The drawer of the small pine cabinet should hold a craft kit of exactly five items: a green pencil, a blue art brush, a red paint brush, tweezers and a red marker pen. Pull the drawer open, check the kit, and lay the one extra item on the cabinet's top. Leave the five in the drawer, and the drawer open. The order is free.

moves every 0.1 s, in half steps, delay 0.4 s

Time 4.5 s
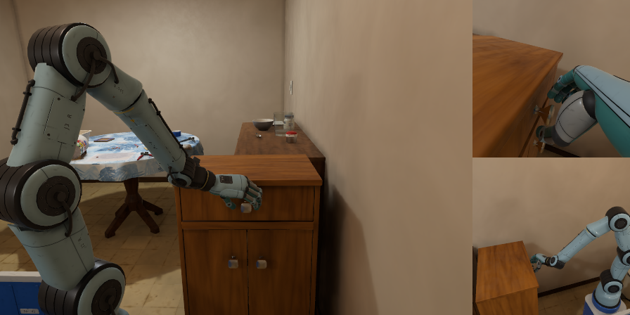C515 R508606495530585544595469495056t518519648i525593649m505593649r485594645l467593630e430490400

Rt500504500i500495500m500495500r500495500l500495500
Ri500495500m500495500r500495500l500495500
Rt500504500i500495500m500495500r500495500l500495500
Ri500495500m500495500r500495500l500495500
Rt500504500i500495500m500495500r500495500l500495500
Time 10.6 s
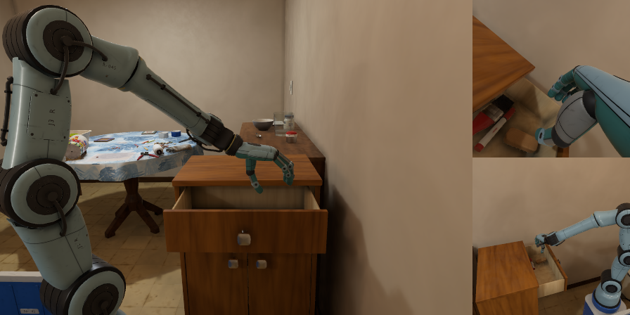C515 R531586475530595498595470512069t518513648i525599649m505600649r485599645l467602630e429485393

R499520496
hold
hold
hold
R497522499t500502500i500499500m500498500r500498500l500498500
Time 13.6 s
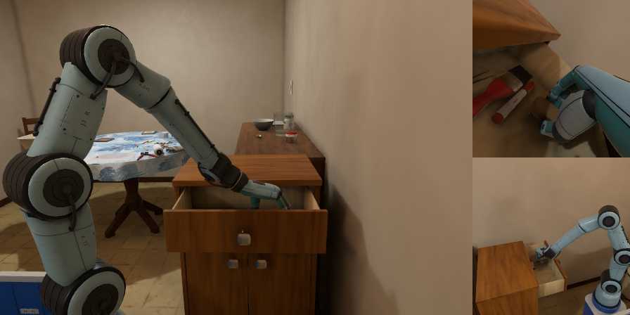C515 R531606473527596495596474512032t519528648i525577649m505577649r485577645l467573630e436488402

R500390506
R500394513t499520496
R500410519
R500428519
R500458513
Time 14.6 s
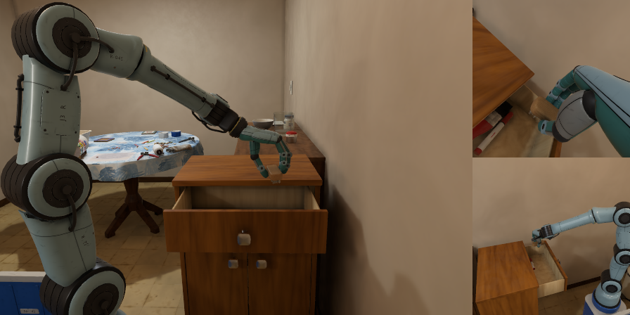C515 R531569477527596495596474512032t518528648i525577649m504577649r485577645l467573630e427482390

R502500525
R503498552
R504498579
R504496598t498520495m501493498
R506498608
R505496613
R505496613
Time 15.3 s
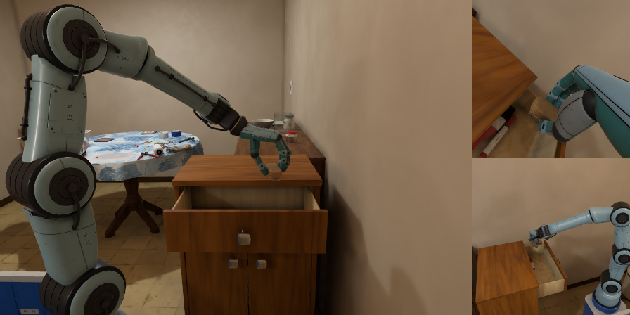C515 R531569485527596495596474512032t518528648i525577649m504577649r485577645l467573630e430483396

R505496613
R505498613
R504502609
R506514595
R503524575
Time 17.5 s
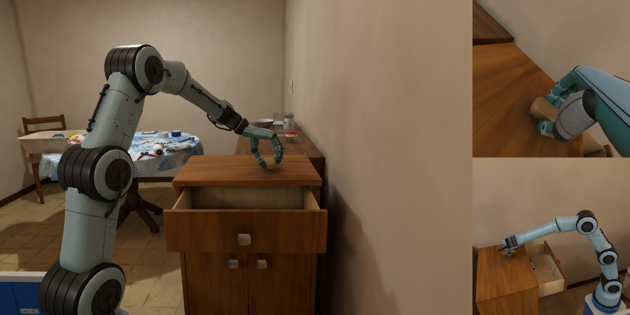C515 R533578532527596495596474512034t518525648i525578649m505578649r485578645l467573630e446495433

R493436492504498499500t500493500i500511500m500511500r500511500l500512500
R484426478509496497500t500492500i500512500m500512500r500513500l500515500
R474420460518494496500t500491500i500511500m500512500r500512500l500518500
R462418445526492495500t500490500i500511500m500511499r500511500l501513500
R457422439530492494500t500490500i500511500m500511499r500511500l501512500
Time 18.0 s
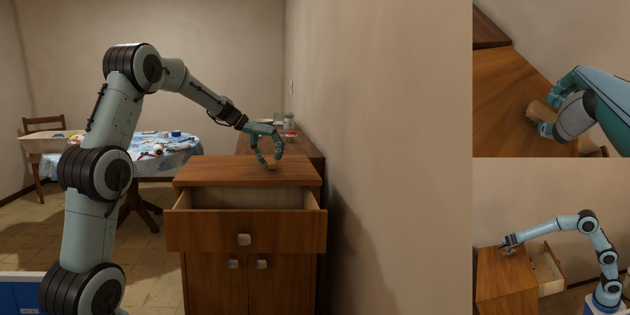C515 R533572531527596495596474512044t518522648i525584649m505584650r485584645l467580630e444493431

R459434442527492493500t500489500i500511500m500511500r500511500l501508499
R467450452521494495500t500493500i500508500
R479470471t500497500l499505498
hold
hold
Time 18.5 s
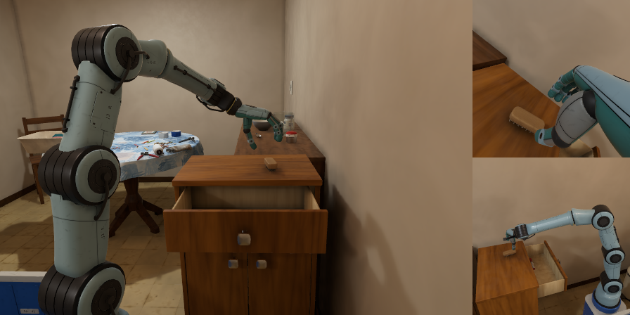C515 R526554522531594513594468512076t517508648i525602649m505602649r485603645l468604630e434485408

hold
R500498500
hold
hold
hold
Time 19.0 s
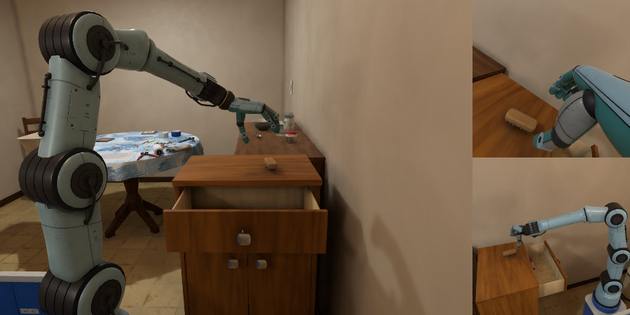C515 R523548517532593520593465512087t517503648i525608649m505608649r485608645l468607630e431483402

R500498500
R500498500502500499500
hold
hold
hold
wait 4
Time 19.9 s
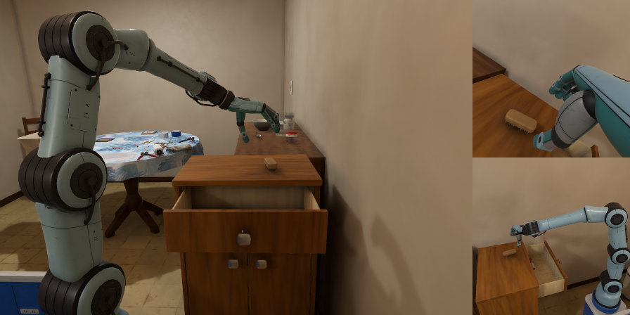C515 R523548517532592521593465512087t517503648i525608649m505608649r485608645l468607630e431483402

hold
hold
hold
hold
hold
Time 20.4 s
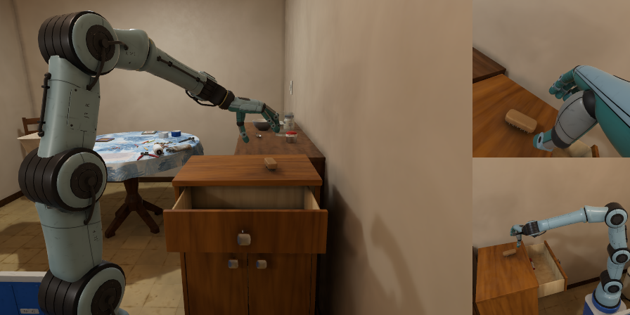C515 R523548517532592521593465512087t517503648i525608649m505608649r485608645l468607630e431483402

hold
hold
hold
hold
hold
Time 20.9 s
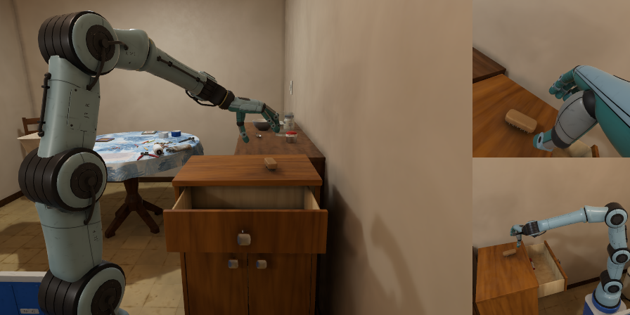C515 R523548517532592521593465512087t517503648i525608649m505608649r485608645l468607630e431483402

done
